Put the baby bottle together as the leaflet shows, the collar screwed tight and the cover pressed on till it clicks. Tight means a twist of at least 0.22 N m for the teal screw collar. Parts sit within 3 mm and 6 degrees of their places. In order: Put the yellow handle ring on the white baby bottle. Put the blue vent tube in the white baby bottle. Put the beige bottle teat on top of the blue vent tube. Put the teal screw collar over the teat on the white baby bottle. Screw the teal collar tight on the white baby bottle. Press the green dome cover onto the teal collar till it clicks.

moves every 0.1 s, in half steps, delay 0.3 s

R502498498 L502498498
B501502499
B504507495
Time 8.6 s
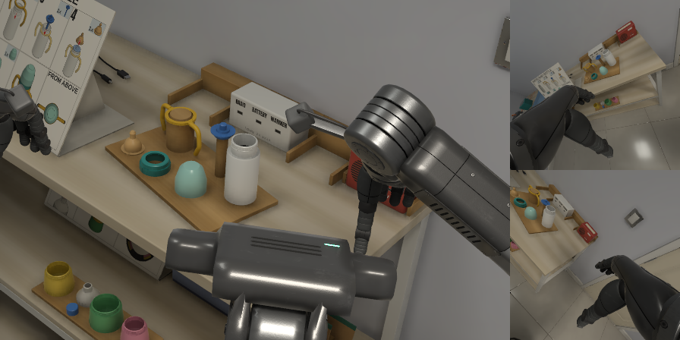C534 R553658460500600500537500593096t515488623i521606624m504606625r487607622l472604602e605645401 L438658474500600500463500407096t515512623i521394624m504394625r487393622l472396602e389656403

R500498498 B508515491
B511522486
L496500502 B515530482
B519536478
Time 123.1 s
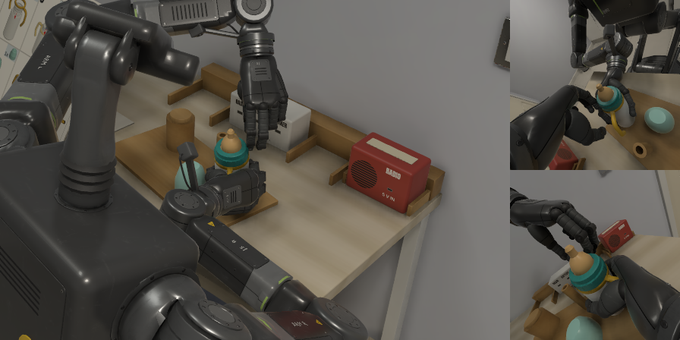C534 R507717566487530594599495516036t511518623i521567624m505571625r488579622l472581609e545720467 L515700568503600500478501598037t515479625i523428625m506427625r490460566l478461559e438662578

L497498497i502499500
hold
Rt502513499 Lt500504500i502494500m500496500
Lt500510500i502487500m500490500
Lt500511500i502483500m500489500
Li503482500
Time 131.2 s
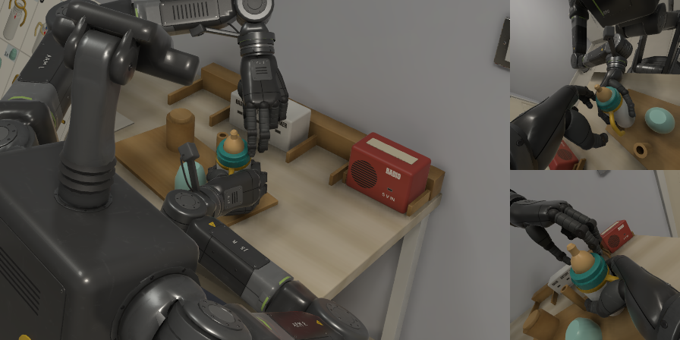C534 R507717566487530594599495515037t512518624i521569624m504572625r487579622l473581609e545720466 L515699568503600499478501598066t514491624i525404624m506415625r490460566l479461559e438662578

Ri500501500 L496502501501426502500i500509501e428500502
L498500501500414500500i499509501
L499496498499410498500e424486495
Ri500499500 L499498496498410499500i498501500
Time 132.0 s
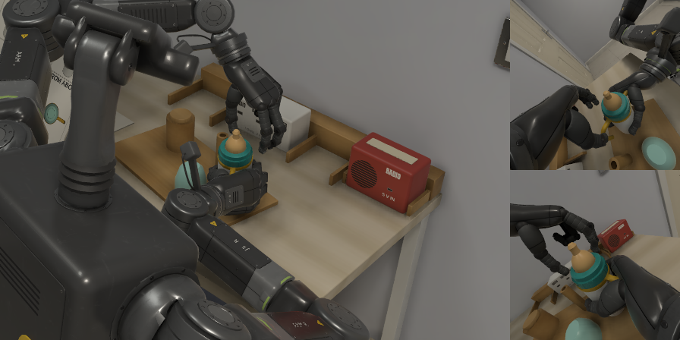C534 R508717566486530594599496516037t512519624i521570625m504572625r488579622l473581609e546720466 L514700568501600500413501549060t514491624i524416626m506415625r490460566l479461559e416660577

Lt500496500i500505500m500504500
L499498498t500496500m500504500
Lt500501500i500500501m500500501
Lt500492500i500503500m500503500l500500499
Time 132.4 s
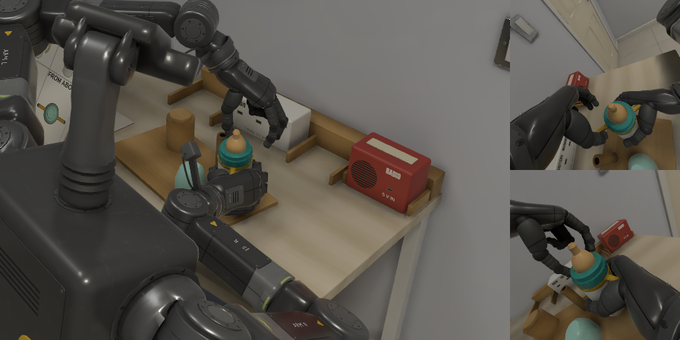C534 R508717566486530594599496516037t513519624i521570625m504572625r488579622l473581609e546720466 L514700568502600500401502514050t515486624i524421625m506420625r490460566l479461559e412659576

Lt500498500i500501500m500502500l499500500
Lt500491499i500505499m500505499l500500499
Lt500502500i500499500m500501500r500500501l500500501
hold
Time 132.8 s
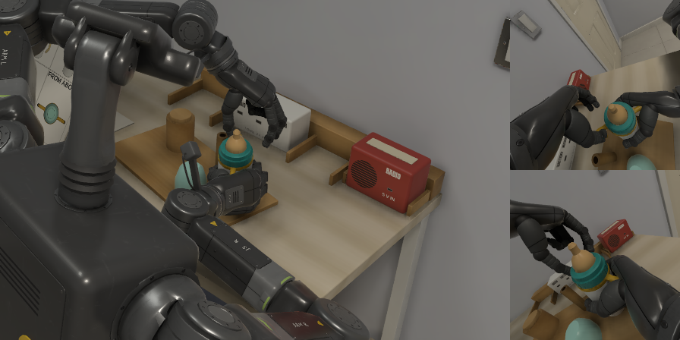C534 R508717566486530594599496516037t513519624i521570625m505572625r488579622l473581609e546720466 L514700568502600500401502513042t515481624i524425625m506423625r490460566l479461559e412659576

Lt500502500i500499500
L499498498500508500500t500493500i500504500m500503500r500499499l500500499
L499498498500518500500t500490498i500506499m500504499r500500497l501500498e504498501
L501498498500526500500t500497500i500501500m500502500r500500499l501500500
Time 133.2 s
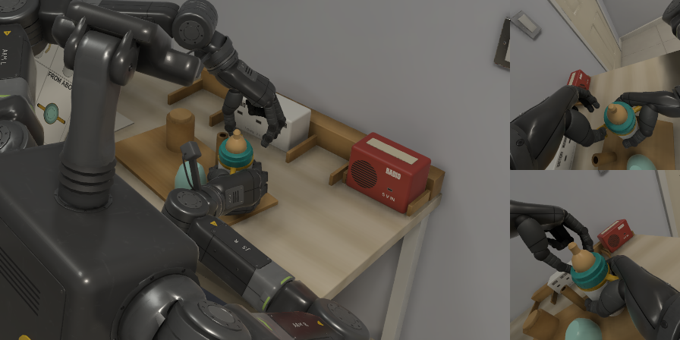C534 R508717566486530594599496516037t513519624i521570625m505572625r488579622l473581609e546720466 L514700568502600500401502514041t515481624i524425625m506425625r490460566l478461560e412659576

L501498498502532499500t500504500m500499500r500500501
Ri501500500r500498500 L501500496502536499500t499506501l500500501
Rt499506499 L499498498500536500500t499505501
L499498498501536502500t499503501
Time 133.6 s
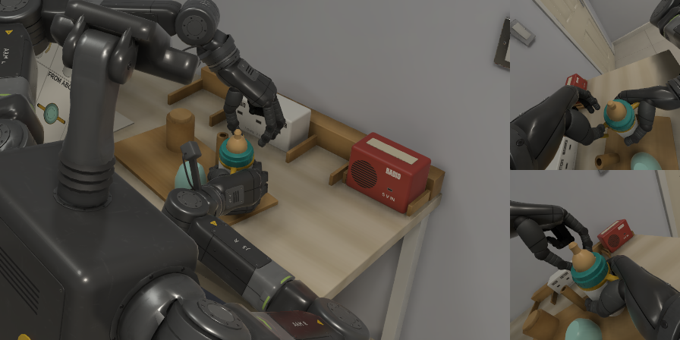C534 R508717566486530594599496516037t513519624i521570625m505572625r488579622l473581609e546719466 L514700568502600500404502529033t516476624i524428625m506428625r490460565l479461559e414659577

Rt499505500i499500500m500497499 L499498498501534502500
L501498498502534499500
L501498498500536500500
L499498496500536500500t499499499e526502503
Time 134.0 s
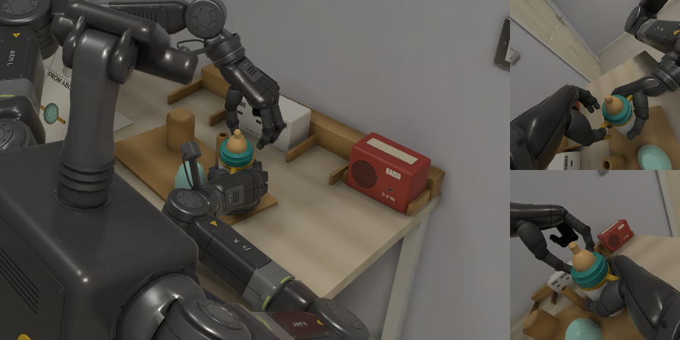C534 R508717566486531594599496516037t513519624i522570625m505572625r488579622l473581609e546719466 L514700568502600500414501551039t515481625i524427625m506427625r490460566l479461560e418661577

Rm500498499 L499498496500536500500
Rt500504499l501500500 L499498498502536499500t499498499
Rt500503499 L501498498502536499500t499497500
Rm499497499 L501498498501536502500
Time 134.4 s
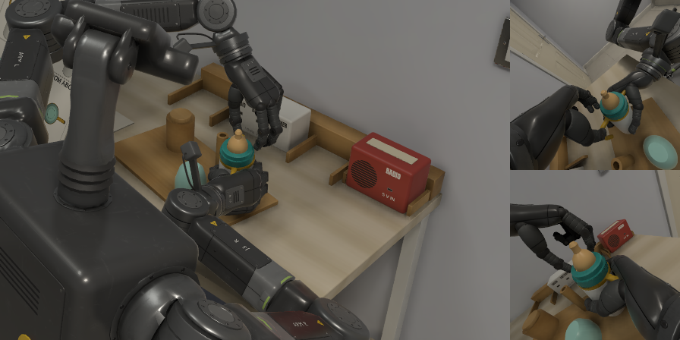C534 R508717566487531594599496515037t513519624i521571625m505572625r488579622l473581609e546719466 L514700568502600500429501570040t515482624i524427625m506427625r490460566l479461560e422661578

Rt498506499i500498500m499496499 L499498496501534502500
Rt499511499i500497500m500494499r500496499l500499500 L499498496501534502500t501498500e531500500
Rt499512498i500496499m500494498 L499498496500536500500
Ri500498499l500498500 L499498498502536499500t501500500
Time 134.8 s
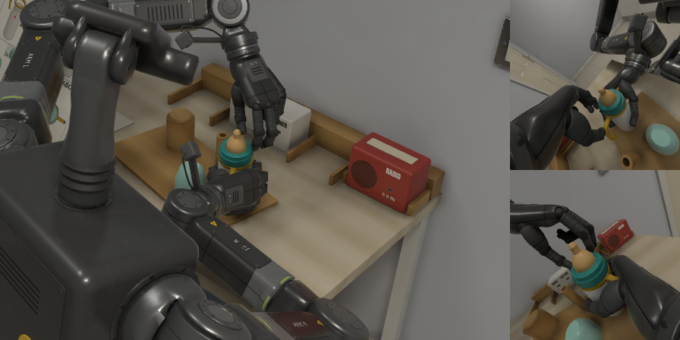C534 R508717566486530594599496516037t513519624i521570625m504572625r488579622l474582609e546719466 L514700568502600500448501585038t514479624i523427625m506427625r490460566l479461560e429662578

Rt500509499i500501500m500497499r500498500 L499500496502534501500
Rt500508500r500497500 L497498497502530501500i502500500
Rm500496499 L497500497501522502500i502500501
Rt501510499i500499500 L495500497501512502500
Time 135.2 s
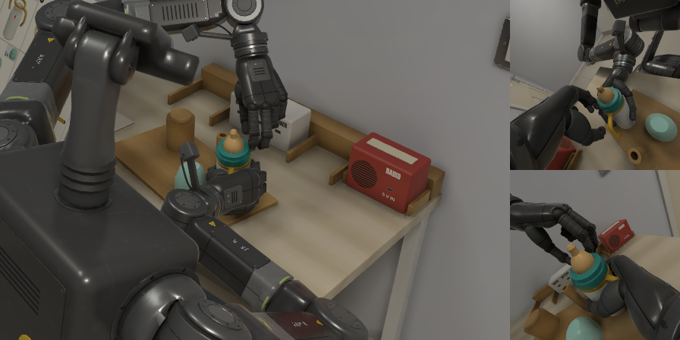C534 R507717566487530594599495516036t511519623i521569624m504571625r488579622l474581609e545720466 L514700568503600500469501595037t515479624i522427625m506427625r490460566l479461560e435662578

Rm500497499 Li503500501
Rt502510499l499498500
Rt502509499
Ri500501500 L499498498500500500500i503499500
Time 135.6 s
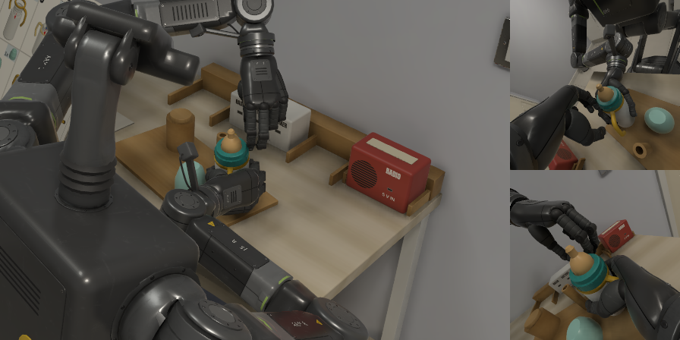C534 R507717566487530594599495516038t511517624i521569625m505571625r488579622l474581609e545720467 L515700568503600500478501598036t515479624i522428626m506427625r490460566l479461560e438663578

hold
hold
L497498497
Li502498499
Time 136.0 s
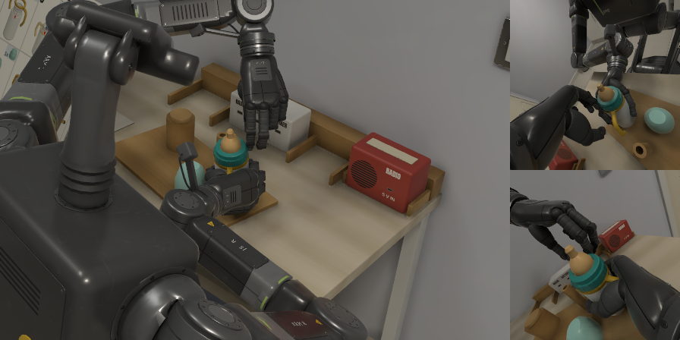C534 R507717566487530594599495515038t511517624i521569625m505571625r488579622l473581609e545720467 L515700568503600500478501597036t515479624i524428626m506427625r490460566l479461560e438663578

Rt503511499i500499500l499497501 Lt500505500i502493499m500496500
Rt503512499i500498500 Lt500511500i503486499m500490500
Lt500512500i503482500m500489501
Rt502511499m500496498l500499500 Lt500508500i503482500m500493500
Rt501509499i500501500 Li503483500
Rt501508499m499498499 Li503483499
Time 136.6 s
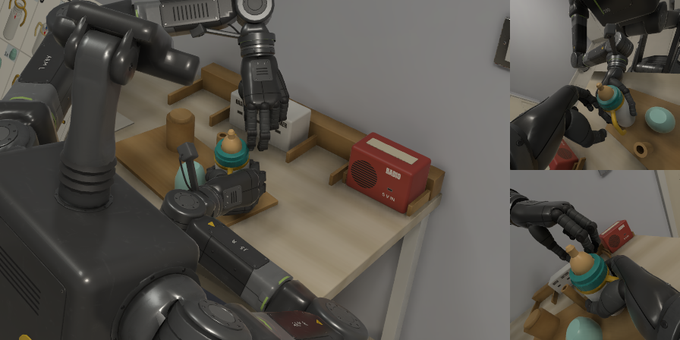C534 R507717566487530595599494515037t512518624i521568625m505571625r488579622l473581609e545720466 L515700568503600500478501597052t515488624i524423625m506418625r490460566l479461560e438663578

Ri500501500m499497499l499499500 Li503484499
Rt500509499
Rt500510499i500499500m500496499
Rt500511499l500498500 Li503498500
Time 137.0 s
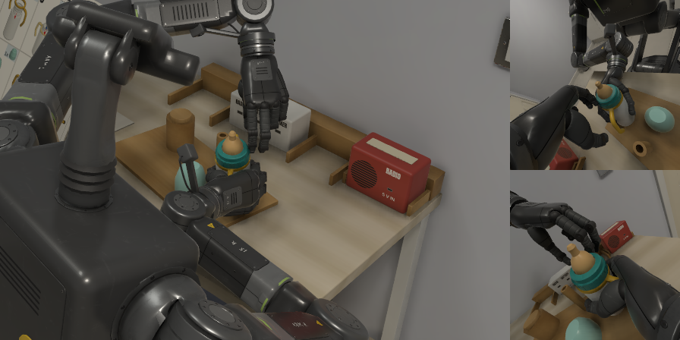C534 R507717566487529595599494515038t513518624i521569625m505572625r488579622l473581609e545720466 L515700568503600500477501597062t515491624i523413625m506416625r490460566l479461560e438663578

Rm500495499r500496499 Li502502500
Rt500510499 Li501505501
Rt499509499l501498500 L498500499501492502500i500507501
Rt499508499i500501500m500497499r500497500 L496502499501474502500i500509501
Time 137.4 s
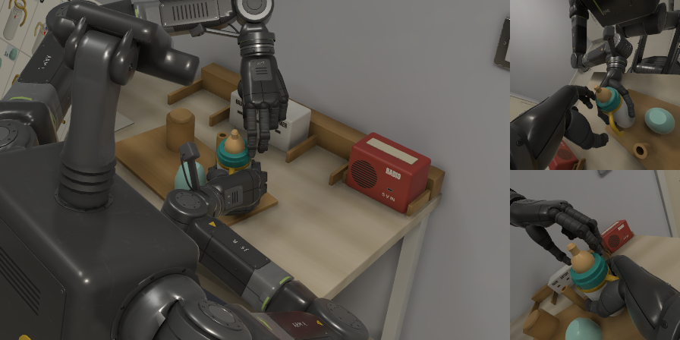C534 R507717566487530594599495515037t513519624i521569625m505572625r488579622l472581609e545720466 L515699568503600500478501598067t515491624i525403624m506416625r490460566l479461560e438663578

Rt499507499 L494504500501450502500i500510501
Rt499506499i500501500 L496502499502430499500i500511501
L498500501500416500500i499511501e423490499
Rt499508499i500499500 L499496498500412500500i499507500
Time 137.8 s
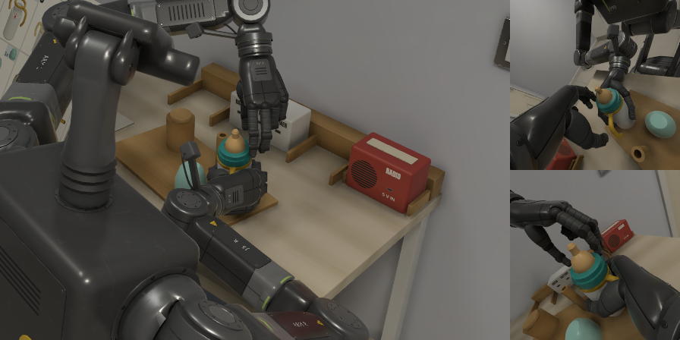C534 R508717566486531594599496516037t513518624i521570625m504571625r488579622l473580609e545719466 L514700567502600500463501593065t515491624i526407625m506415625r490460566l479461560e434663578

Rt498509499m500496498 L499496498499412498500i499500500
L501496496499410498500
L501496496499418498500t500495500i499505500m500505500
Rt498508499 L501496496498434499500i500505500
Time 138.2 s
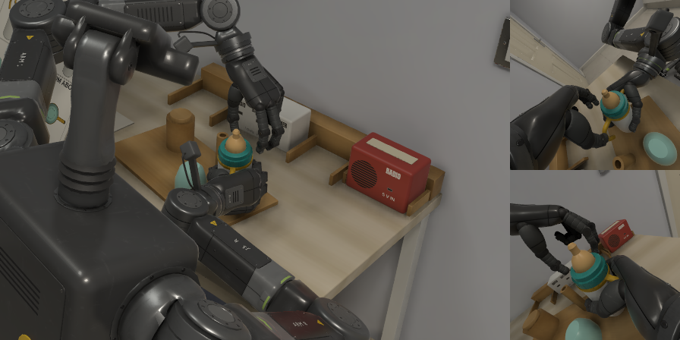C534 R508717566486531594599496516037t513519624i521570625m504572625r488579622l473580609e546719466 L514700568501600501419500558059t515491624i524418625m506415625r490460566l479461560e420661578

Rm500496499 L501498498499456498500t500495500i500505500m500505500e480488495
Rt498507499 L499498498499478498500t500496500i500503500m500505500
Lt500496500i500503500
Rt499507499 Lt500496500m500503500
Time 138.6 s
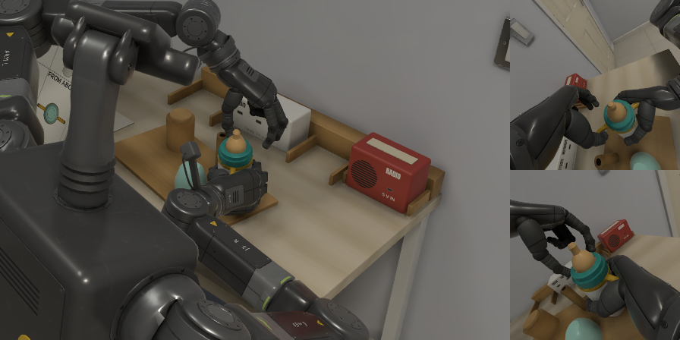C534 R508717566486530594599496516037t512519624i521570625m504572625r488579622l473580609e546719466 L514700568502600500401502516051t515487624i524422625m506420625r490460566l479461560e413659576

Lt500494500i500504500m500502500r500500499
Lt500499500i500501500m500501500r500500501
Ri500501500 Li500499500r500500501
Lt500501500r500500501
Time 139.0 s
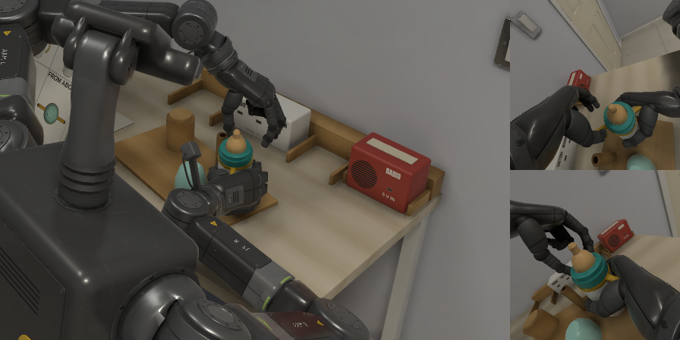C534 R508717566486530594599496516037t513519624i521570625m504572625r488579622l473580609e546720466 L514700568502600500401502513042t515482624i524425625m506425625r490460566l479461560e412659576

Ri500499500
Rt498508499 Lt500498500i500502500m500502500r500500499
L501498498500506500500t500494500i499503500
L501498498500516500500t500498500i500502500m500501500
L499498498500524500500t500493499i500504500m500503500
Rt499506500i500501500 L499496498502532499500t500501500i501500500m500501500
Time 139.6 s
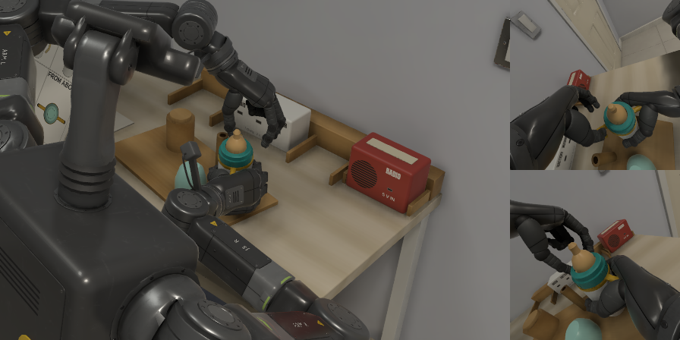C534 R508717566486530594599496516037t513519624i521570625m504572625r488579622l473580609e546719466 L514700568502600500401502515039t515480624i524426625m506426625r490460566l479461560e412659576

L499498498502534499500
Rt499505500m500497499 L501498498500536500500t499503500i500499500
Rt499505499m500498499 L501498498501536502500
Rt500504499r501498499 L501498498501536502500
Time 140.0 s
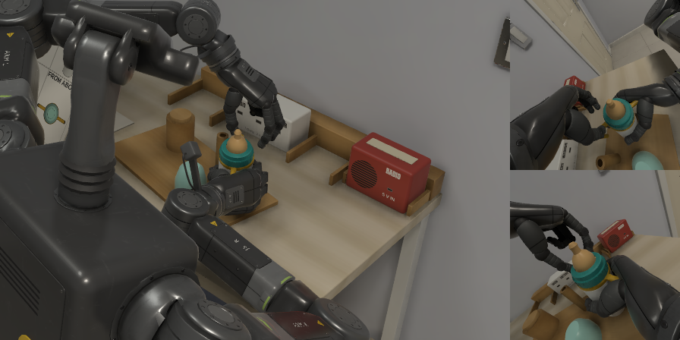C534 R508717566486531594599496516038t513519624i521571625m504572625r488579622l473580609e546719466 L514700568502600501406502534036t516479624i524428626m506428625r490460566l479461560e414660577

Rm500497499 L499498498500534500500e519500503
Rt498506500i500499500m500496499r500497499 L499498498500534500500
Rt498509499i500497500m500495499 L499498498502536499500t499499500
Rr500497500 L501498498502536499500
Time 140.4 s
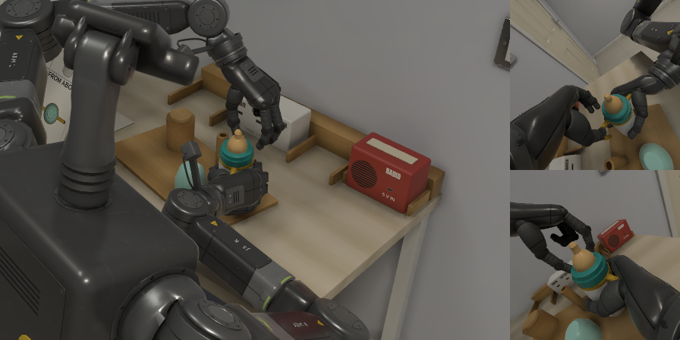C534 R508717566487531594599496516038t514519624i521571625m504572625r488579622l473580609e546720466 L514700568502600500417502555038t515480624i524428625m506428625r490460566l479461560e419662578

Rt498507499i500499500m500497499r500499500 L501498496500536500500
Rt499505499i500501500m500498499 L499498498501536502500
Rt499503500i500502500 L499498498501536502500t499498500
Rt500502500m500498499r500499500 L499500496500536500500
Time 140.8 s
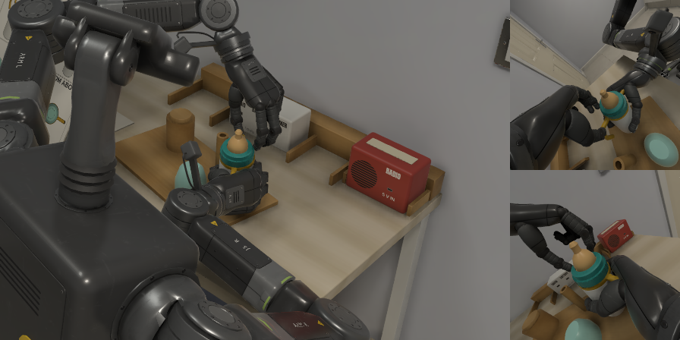C534 R508717566487531594599496515037t513520624i521571625m504572625r488579622l473580609e546720466 L514700568502600500432501574038t515481624i524428625m506428625r490460566l479461560e424662578

Rt499504500i500499500m500497499r500498500 L499500496502534499500e531496500
Rt499508499i500497500m500496499r500497500 L499498496502534499500
Rt500511498i500496499m500495498 L499498496502536501500
Rt500510499m500496499 L497500497501536502500t501500500i501499500
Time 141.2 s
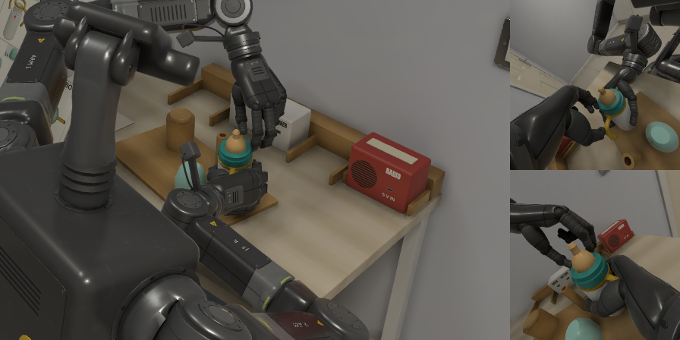C534 R507717566487530594599495516039t513518624i521572625m504572625r488579622l473580609e546720466 L514700568503600500452501588036t514479624i523428625m506428625r490460566l479461560e430663578

Rt501508499i500499500m500497499r500497499 L498500499501530502500i501499500
Ri500501500 L497500497501522502500
L497500497501514502500i502499500
Rl499498501
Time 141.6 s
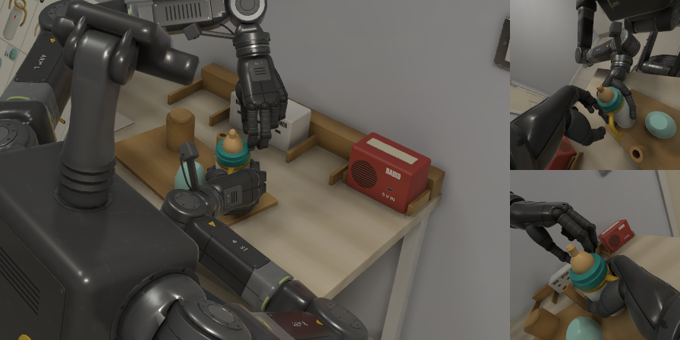C534 R507717566487530594599495516037t511518624i521569625m504571625r488579622l473581609e545720466 L514700568503600500472501596036t515479624i522427625m506428625r490460566l479461560e436663578

Rt501510499m500497499 Lt500501500i503499500
Rt502512499i500498500m500496499
Rl500499500
L499498498500500500500
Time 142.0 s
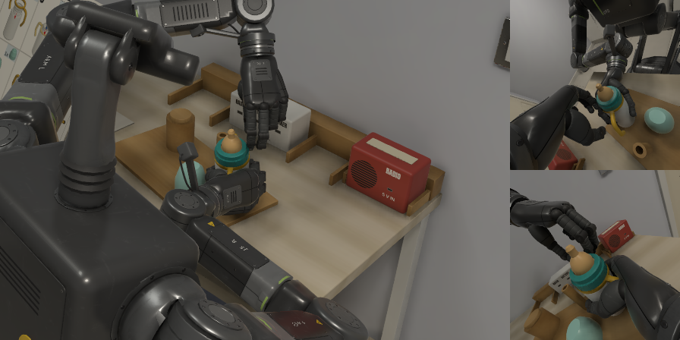C534 R507717566487530594599495516038t511518624i521569625m505571625r488579621l473581609e545720467 L515700568503600499478501598036t515479624i523428625m506428625r490460566l479461560e438663578

Li503499500
Li503499501
hold
Li502498501m500499500
Rt502509499i500501500m500498499r500499500l499499500 Lt500506500i503491500m500493500
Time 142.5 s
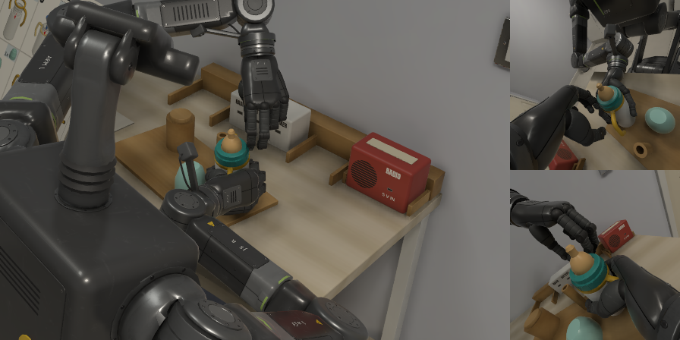C534 R507717566487530594599495515037t511518624i521568625m505571625r488579621l473581609e545720467 L515700568503600499478502597037t515479624i524428626m506428625r490460566l479461560e438663578

Rt502508499i500502500 Lt500512500i503484499m500488500
Rt502506500i500502500m500499499 Li503482499
Rt501506500m500498499r500498500 L496498495i503482499
Rt501509499i500499500m500496499r500497500l500498500 Li503484499
Rt501512499i500497500m500495499 Li503484499
Rt501513498
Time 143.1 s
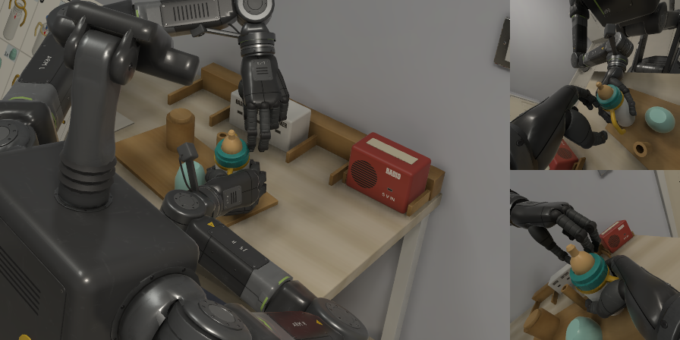C534 R507717566487530595599495515038t512518624i521570625m505572625r488580622l473581609e545720466 L515700568503600499478501597056t515490624i524421625m506416625r490460566l479461560e438663578

Rm499495498r500496499l500497501 Li503488499
Rt500511499i500499500
Rt499508499i500501500m499497499r500497500l500498500
Rt499507499m500498499l500501500 Li503499500
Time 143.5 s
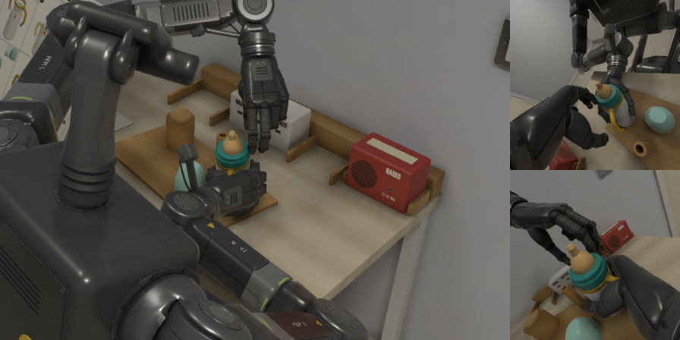C534 R507717566487529595599494515036t513519624i521568625m505572625r488580622l473581609e545720466 L515700568503600499478501597062t515491624i523413625m506416625r490460566l479461560e438663578

Ri500501500l501500500 Li502502501
Rm500497499l500499500 L498500499502488501500i501505501
Rt499508499i500499500m500496499l500499500 L495502497502470501500i501507501
Rt499510499m500495499 L493502498502446501500i501508501
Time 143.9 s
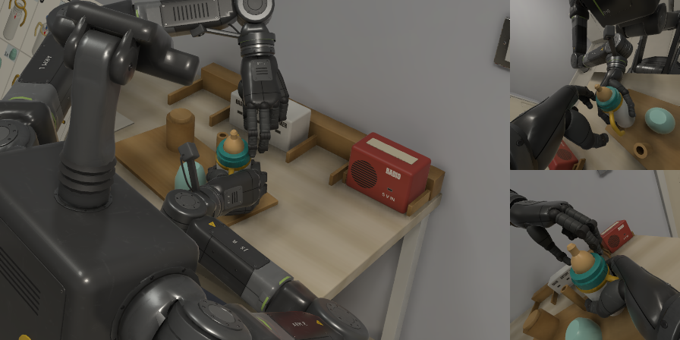C534 R507717566487530594599495515037t512518624i521570625m504572625r488579622l472582609e545720466 L515699568503600499478502598067t515492624i525404624m506416625r490460566l479461560e438663578

Rl501499500 L494502500501426502500i500508501e428494502
Rr500497499 L496500499500414500500i499508501
Rt498508499m500496499 L499496498499410498500i499504500
Rt499506500i500501500m500498499r500499500l500499500 L501496498499410498500i499501500
